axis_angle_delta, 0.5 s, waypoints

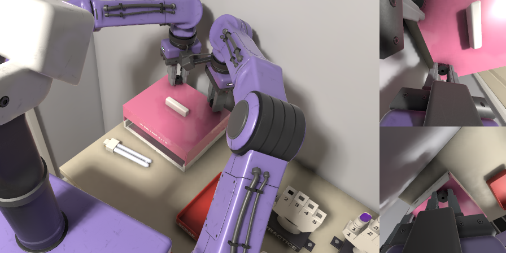R 576 -63 108, 0 0 -100, -70 -71 0, 26. L 604 65 108, 0 0 -100, -76 65 0, 25. Base. Camera -64 -229 749, 62 22 -75, 45 -89 11

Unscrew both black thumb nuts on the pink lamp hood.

right position: -0.1 0.0 0.1; rotation: 0.00 0.00 1.00 74.3; gripper: 1.7
left position: 0.0 0.0 0.1; rotation: 0.00 0.00 1.00 74.1; gripper: 1.7
base: 0.0 0.0 0.0
